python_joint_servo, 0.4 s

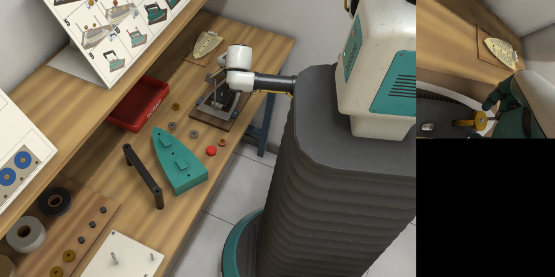R joints -9 6 100 -35 -83 50, 313 -373 66, -26 -19 -95, 59 -81 0, 20, tips 15 22 124, 15 71 125, 6 43 74, -10 40 66, -22 39 60. Torso joints 457. Base. Camera 277 642 1035, 7 -61 -79, -99 -12 1
arm.servo_j([-0.161, 0.097, 1.754, -0.609, -1.451, 0.880])
arm.gripper.move(0.020)
arm.move_thumb(0.015, 0.022, 0.124)
arm.move_index(0.015, 0.071, 0.125)
arm.move_middle(0.006, 0.043, 0.074)
arm.move_ring(-0.010, 0.040, 0.066)
arm.move_little(-0.022, 0.039, 0.060)
torso.move(0.457)
base.move(0.000, 0.000, 0.000)

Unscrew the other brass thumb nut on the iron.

arm.servo_j([-0.161, 0.099, 1.752, -0.604, -1.442, 0.874])
arm.gripper.move(0.015)
arm.move_thumb(0.015, 0.027, 0.124)
arm.move_index(0.015, 0.062, 0.125)
arm.move_ring(-0.010, 0.040, 0.067)
arm.move_little(-0.021, 0.039, 0.060)
